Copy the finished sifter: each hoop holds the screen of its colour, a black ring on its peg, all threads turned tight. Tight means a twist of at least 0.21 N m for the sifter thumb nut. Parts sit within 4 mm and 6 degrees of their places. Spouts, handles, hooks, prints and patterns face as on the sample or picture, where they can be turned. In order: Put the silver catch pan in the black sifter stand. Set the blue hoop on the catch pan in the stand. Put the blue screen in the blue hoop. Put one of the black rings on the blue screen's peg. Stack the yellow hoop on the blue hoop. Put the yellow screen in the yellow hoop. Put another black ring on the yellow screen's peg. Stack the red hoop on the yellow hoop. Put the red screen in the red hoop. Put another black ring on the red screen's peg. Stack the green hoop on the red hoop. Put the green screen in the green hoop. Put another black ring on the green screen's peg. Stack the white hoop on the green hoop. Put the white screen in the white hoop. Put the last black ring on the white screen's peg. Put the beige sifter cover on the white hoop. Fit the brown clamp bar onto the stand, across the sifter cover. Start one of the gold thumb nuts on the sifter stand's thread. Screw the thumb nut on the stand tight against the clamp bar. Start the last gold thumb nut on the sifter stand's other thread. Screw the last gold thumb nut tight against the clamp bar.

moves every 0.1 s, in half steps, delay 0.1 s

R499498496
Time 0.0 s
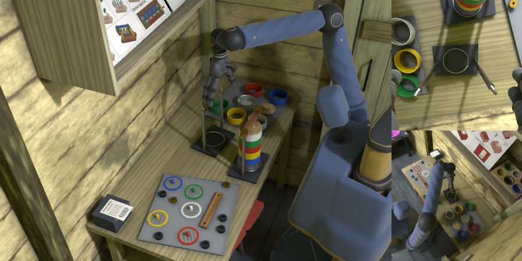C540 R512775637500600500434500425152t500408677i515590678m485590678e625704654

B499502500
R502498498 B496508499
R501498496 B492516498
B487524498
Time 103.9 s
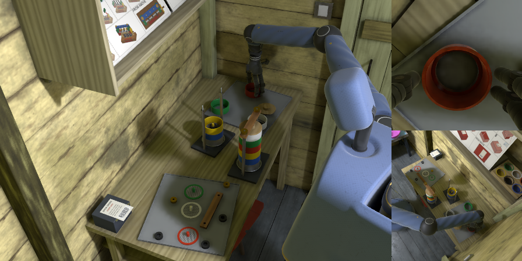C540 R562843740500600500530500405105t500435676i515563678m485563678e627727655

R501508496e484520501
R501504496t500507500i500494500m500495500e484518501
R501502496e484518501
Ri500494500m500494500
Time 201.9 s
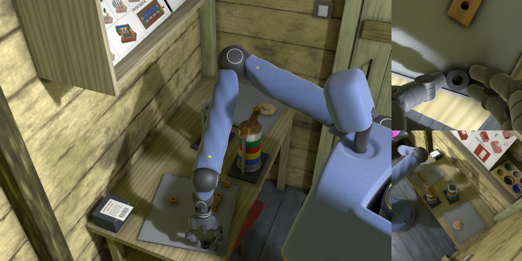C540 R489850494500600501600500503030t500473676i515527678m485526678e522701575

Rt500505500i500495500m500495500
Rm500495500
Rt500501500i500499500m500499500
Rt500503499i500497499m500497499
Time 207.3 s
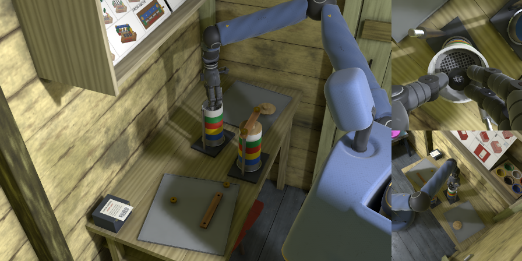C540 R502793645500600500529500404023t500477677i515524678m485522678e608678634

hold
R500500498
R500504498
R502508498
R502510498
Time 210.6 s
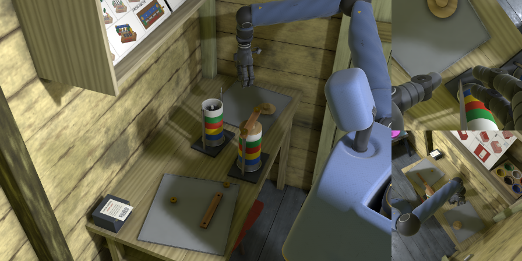C540 R543790677500600499529499404042t500467677i515532678m485532678e642678639

R559570541e539558529
R559572541e539570531
R557574541
R557574541502500500500e535568523
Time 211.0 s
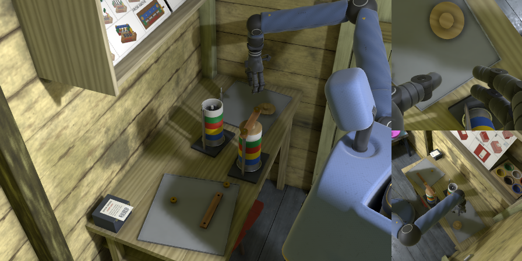C540 R556807687500600499529499404042t500467677i515532678m485532678e652691644

R557572541e538576525
R555572540e532562518
R550572535e528564517
R543570530e524572518
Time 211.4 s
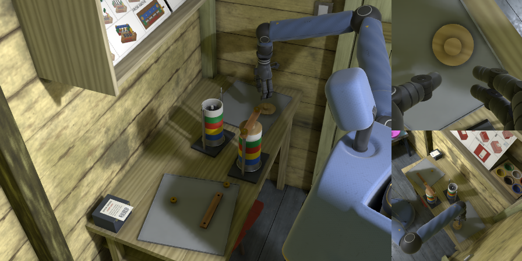C540 R568824697500600499530499404042t500467677i515532678m485532678e660704649

R533562520e515550511
R518552511e504534507
R507534505e499528506
R502520500e499528506
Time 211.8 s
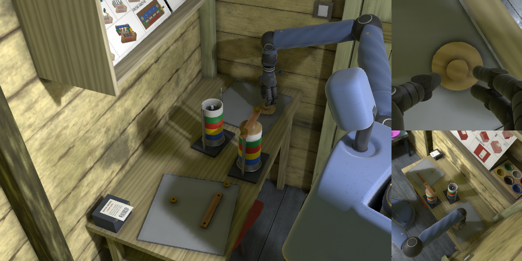C540 R575838701500600499530499404042t500467677i515532678m485532678e664715651

R501508496e499518504
R501502496e496510503
Re495508503
hold
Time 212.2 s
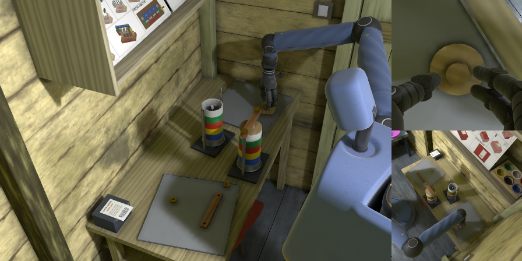C540 R575840701500600500530500404042t500467677i515532678m485532678e665718652

hold
R502502498
R500506498
R500510498
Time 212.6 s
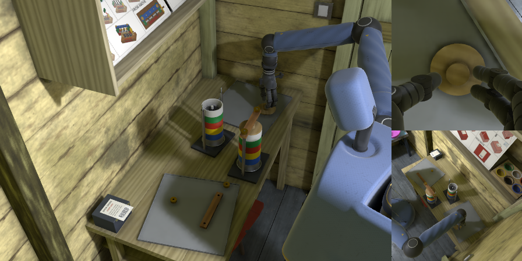C540 R575841701500600500530500404042t500467677i515532678m485532678e665719652

R499514496
R501516496
R501516496
R502512498
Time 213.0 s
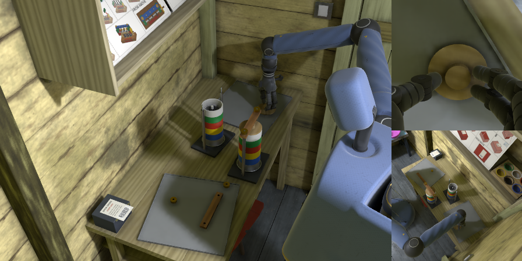C540 R575845701500600500530500404042t500467677i515532678m485532678e664720652

R500508498t500505500i500496500m500495500e497522505
Rt500506500i500495500
R502502498t500506500m500495500
Rt500506500i500495500m500495500
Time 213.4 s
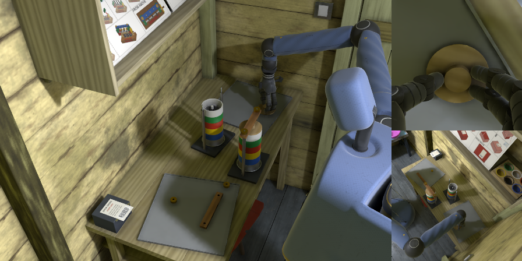C540 R575846701500600500530500405035t500471677i515528678m485529678e665723653

Rt500506499i500495500m500495500
Rt500501499i500500499m500495500
Ri500501500m500499500
Rt500506498i500496499m500497499
R502502498t500512497i500492498m500494498
Rt500515496i500490498m500491498
hold
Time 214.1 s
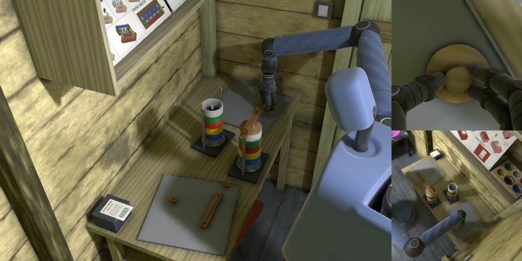C540 R574846701500600500530500405030t500473676i515527678m485525678e665723653

R501498496m500492498
R501486496
R502466498
R499436496
R496416489
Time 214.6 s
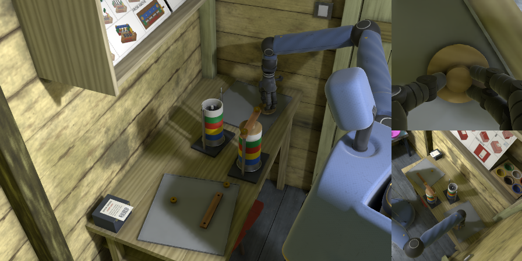C540 R575844701500600500530500404029t500474676i515527678m485525678e665722652

R485406477e496462493
R475404466e488458492
R466406456e482462493
R461412449t500512496i500490497m500491497e480464494
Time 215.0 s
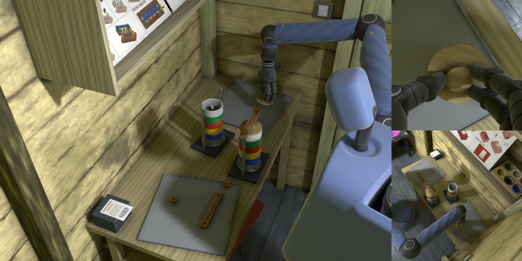C540 R572824697499600500530501404029t500474676i515527678m485525678e667713650

R458416443e473448489
R457420439e468436484
R455420438e468440484
R455420438e465434481
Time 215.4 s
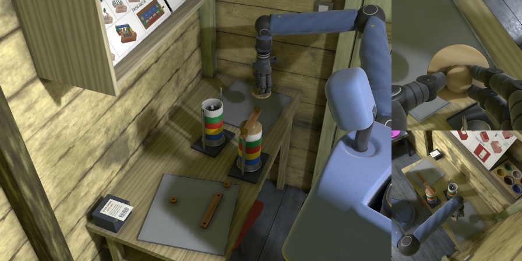C540 R563806686500600501529501404029t500474676i515527678m485525678e663701647

R457422439e465436479
R457422439e467446480
R453424440e460438473
R447426439e455436470
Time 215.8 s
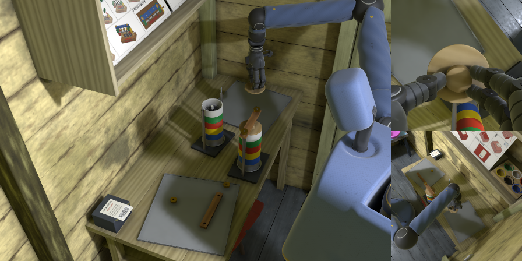C540 R553789673500600501529501404029t500474676i515527678m485525678e656687642

R441432441e449454478
R431440443e439450474
R424450446e430444467
R418458447e425460472
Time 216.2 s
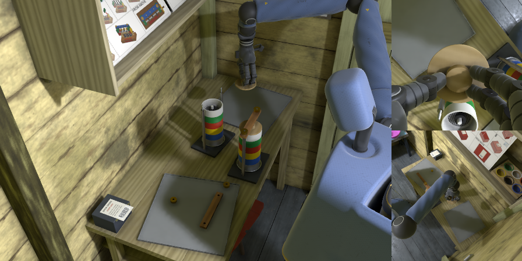C540 R540775660500600500529500404029t500474676i515527678m485525678e645673636

R411470453e418480480
R407484462e414494487
R403502467e408504490
R406522468e411516494
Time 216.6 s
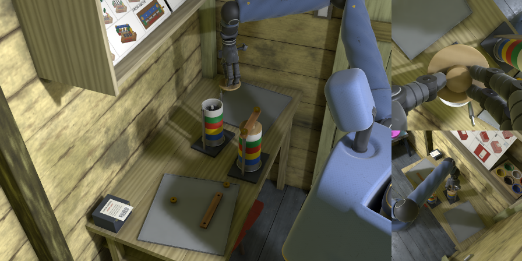C540 R520769651501600500529500404029t500474676i515527678m485525678e626666630

R427544474e431530504
R454562483e452538514
R478564490e476540521
R495554495e490536520
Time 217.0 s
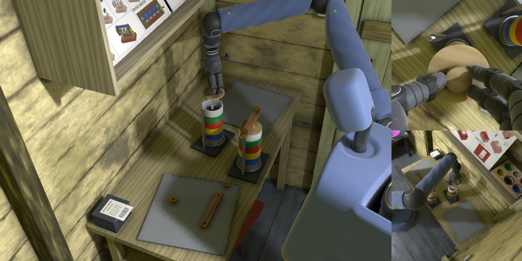C540 R503778646501600500529500404029t500474676i515527678m485525678e610670629

R501538496e497528517
R501524496e498520513
R499508496e497512507
Re499508504
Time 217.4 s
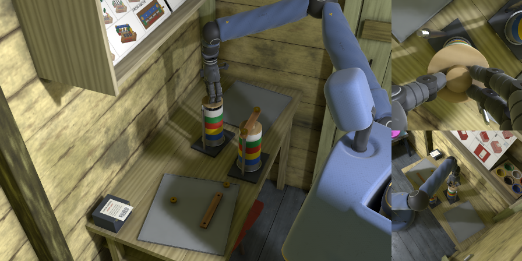C540 R502788645500600500529500404029t500474676i515527678m485525678e608675632

hold
hold
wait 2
R499498496
R499502496
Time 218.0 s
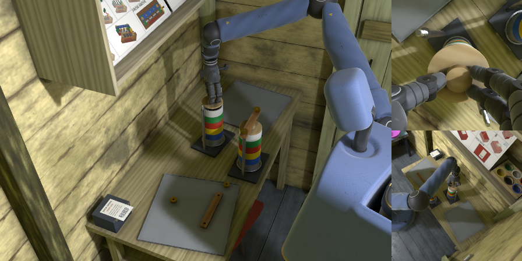C540 R502788645500600500529500404029t500474676i515527678m485525678e608676633

R500504498t500511497i500489497
R500504498
R500504498
R499504496
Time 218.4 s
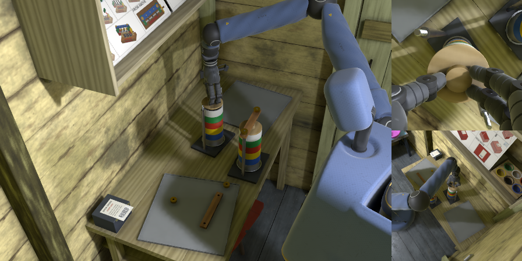C540 R502790645500600500529500404029t500474677i515526678m485524678e608677633

R499506496
R500506498
R502506498
R501506496
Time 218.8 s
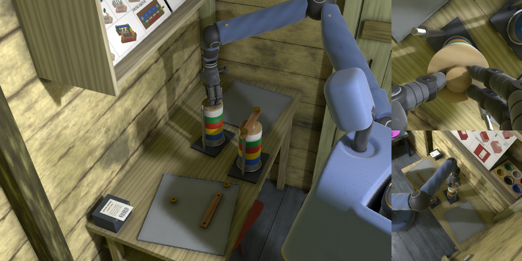C540 R502792645500600500529500404029t500474677i515526678m485524678e608678634

R500496498
R500496498
hold
R501496496
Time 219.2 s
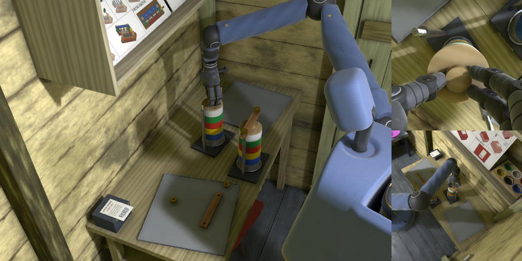C540 R502792646500600500529500404029t500474677i515526678m485524678e608678634

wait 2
Rt500509497i500492497m500494498
Rt500503499i500497499m500498499
R499498496500498500500t500499500i500501500m500501500
R499494496t500498500i500502500m500502500
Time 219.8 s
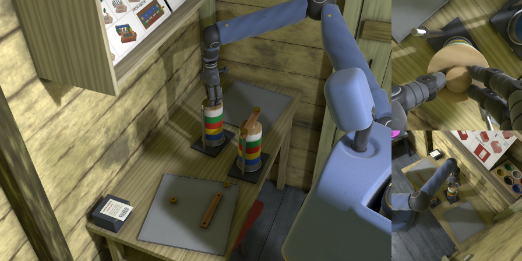C540 R502792646500600500529500404029t500473677i515526678m485525678e608678634

R501482496500502500500t500497500i500503500m500503500
R501464496t500496500i500504500m500504500
R499444486t500494500i500506500m500506500
R500432471t500499500i500500501m500502500
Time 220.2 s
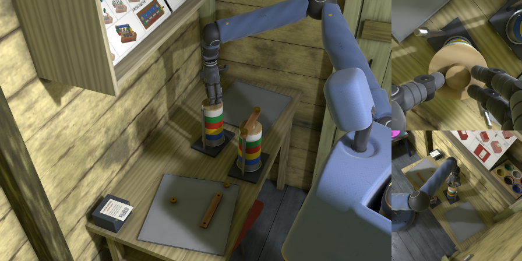C540 R502788645500600500529500404036t500470677i515530678m485528678e609676633

R499436443500496500500i500498500e502466479
R497452415500490500500e498470480
R496472401500486500500e495480485
R497492396500482498500e489488488
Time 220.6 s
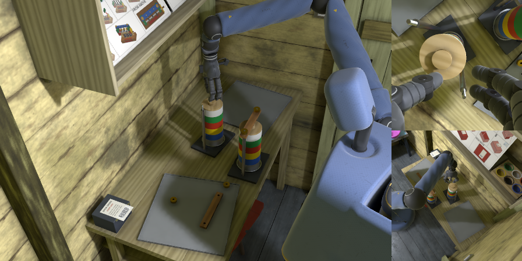C540 R502776634500600501533501405039t500469677i515530678m485530678e610669628

R497504395498480498500e484494491
R497512395498480500500e482500493
R497522396498480500500e479506496
R498530398498480500500e471510498
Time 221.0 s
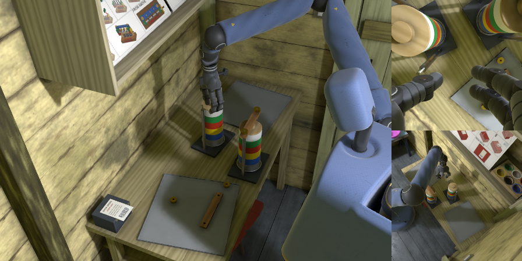C540 R501776611500600501546501411038t500469677i515530678m485530678e607666625

R497540405498480500500e465514499
R499548406498478500500
R498556413498478500500
R499560416498478500500
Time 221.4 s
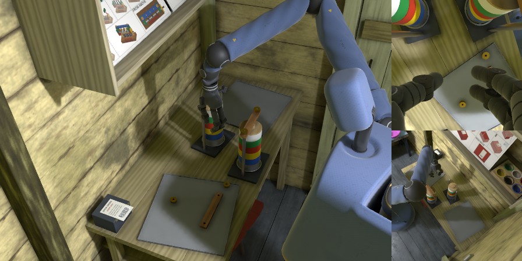C540 R501785590500600501560501420038t500469677i515530678m485530678e600667624

R498566419498478500500
R499570423498478500500e446530495
R499572425498478500500
R499570425500478500500
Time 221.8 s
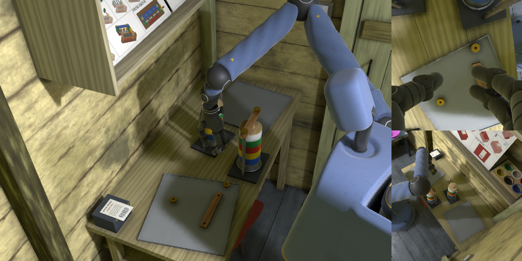C540 R500801573500600500572500431038t500469677i515530678m485530678e587673623

R499570425500478500500
R500570422498480500500
R499570425498480502500e437542482
R500572429500480502500e434542477
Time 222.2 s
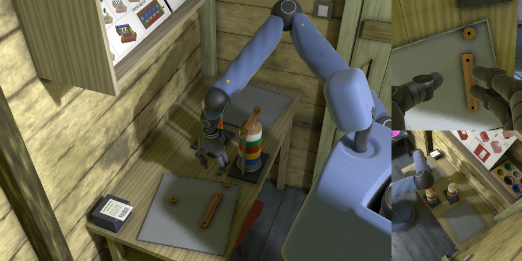C540 R500817557500600500583500444038t500469677i515530678m485530678e572681619

R499570435500484500500e437548480
R499570445498486500500e444550485
R500560461498488500500
R501550475500492502500
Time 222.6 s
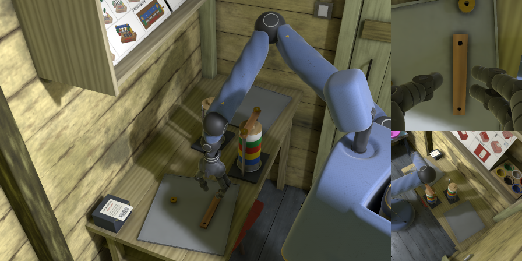C540 R499834543500600500590500456038t500469677i515530678m485530678e558691614

R502536487500496502500
R501522494
R502510498
hold
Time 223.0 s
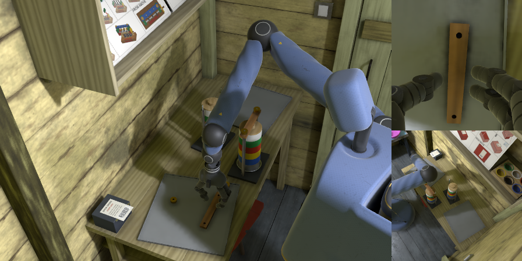C540 R499842540500600500591500459038t500469677i515530678m485530678e552697613

hold
hold
R500502498
R498508498500498500500
R498514498
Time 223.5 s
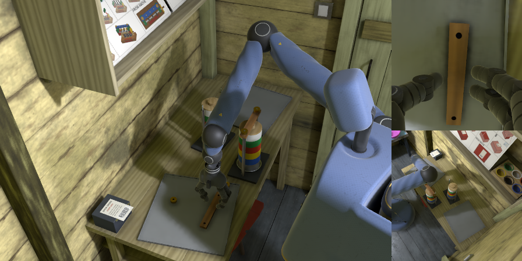C540 R499843540500600500591500459038t500469677i515530678m485530678e552698613

R499518496
R501520496
R502520498
R500516498
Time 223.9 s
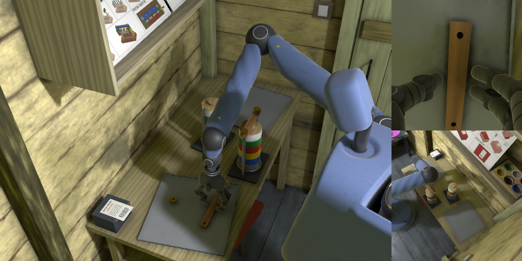C540 R499847540500600500592500460038t500469677i515530678m485530678e551701613

R500510498t500505500i500496500m500496500
R500506498t500506500i500495500
Rm500496500
Rt500506499i500495500m500496500
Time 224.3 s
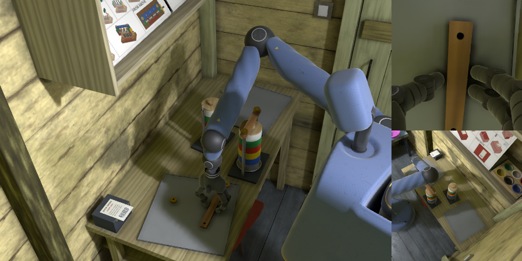C540 R499850540500600500592500460034t500471677i515528678m485527678e550703613

R502506498t500506499i500495500m500496500
Rt500506499i500495500m500495500
Rt500501500m500501500
Rt500503499i500499499m500498499
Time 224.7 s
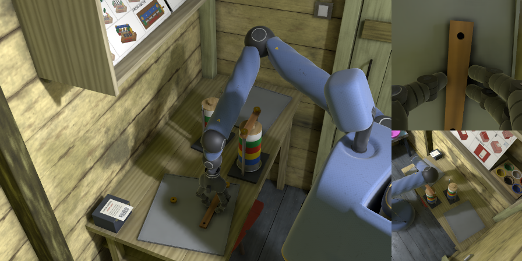C540 R499850540500600500592500460027t500475677i515525678m485524678e550703613

Rt500508497i500495498m500495498
Rt500513495i500491497m500490497
Rt500514495i500490497m500489497
R502502498t500513496
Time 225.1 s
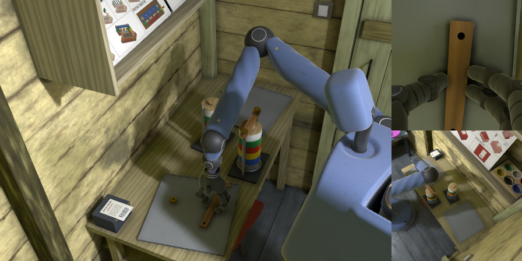C540 R499850540500600500592500460025t500477676i515524677m485524677e550703613

R500488498e504488497
R500468498
R500440502
R500420512500502500500
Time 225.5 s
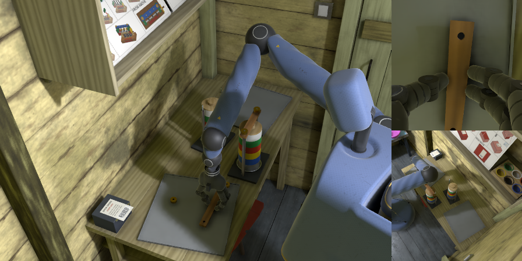C540 R499845540500600500592500460024t500477676i515524677m485524678e551700613

R497410527
R494410542500504498500e556440513
R492410551
R491412557502504500500
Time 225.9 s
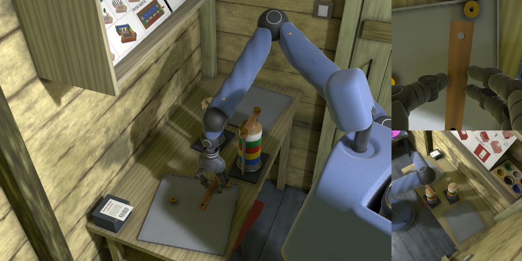C540 R498826548500600500591500458024t500477676i515524677m485524678e562687615

R492416561502504500500
R492416561500504500500e559458508
R492416559500506500500e558456504
R494416560502506500500e554460503
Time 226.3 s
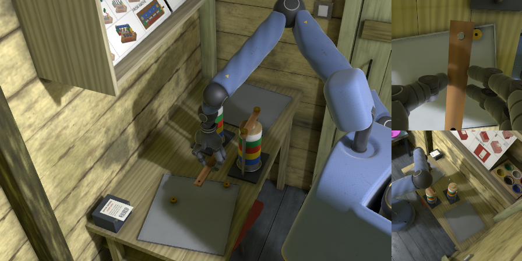C540 R497807562499600499589500455024t500477676i515524677m485524678e576676618

R495418564502504498500e552464504
R495422566502504498500e549468502
R499430574502506500500e550472504
R502436579e548476506
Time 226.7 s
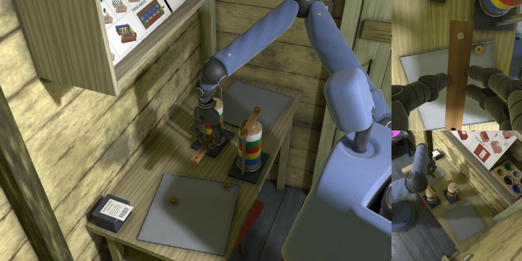C540 R496790577500600500587500452024t500477676i515524677m485524678e589667619

R509444584502504500500e547484509
R512454589502506500500e545488509
R515466593502506500500e541494512
R518472596502504500500e540500514
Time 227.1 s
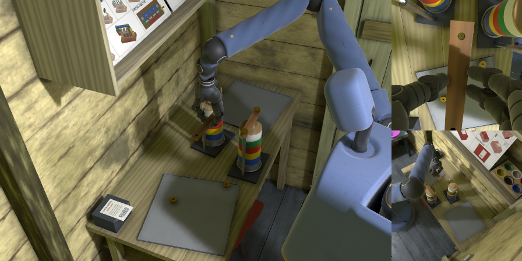C540 R498778597500600500586500448024t500477676i515524677m485524678e600663621

R524484595502504500500e538506517
R526490597502506500500e536508517
R528494596e532510518
R527498594502504500500e528512517
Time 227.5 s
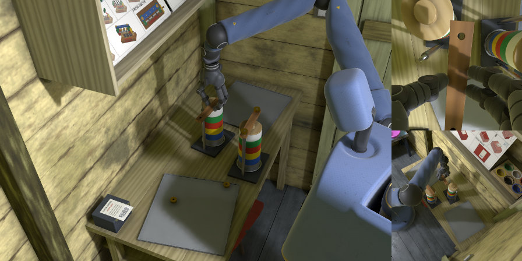C540 R503776619500600499584500445024t500477676i515524677m485524678e610663624

R526500589502504500500e522512516
R523500581502504500500e517512513
R518500566
R514504548
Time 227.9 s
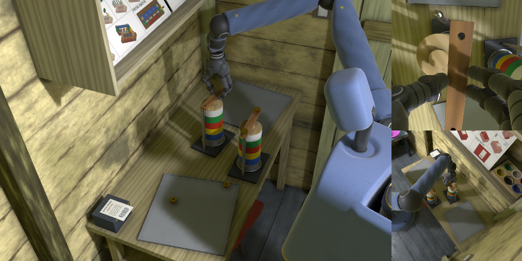C540 R509776639500600499582500443024t500477676i515524677m485524678e616665627

R510508527
R504512509502502500500
R500506500
hold
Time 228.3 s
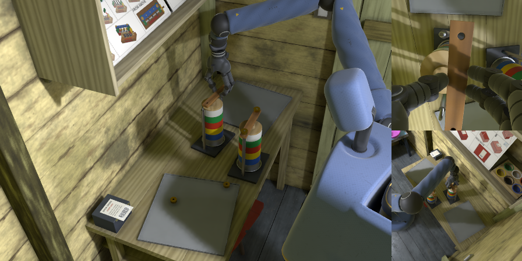C540 R511779645500600499582500442024t500477676i515524677m485524678e617667629

hold
hold
R498498498
R492500502
R491500504
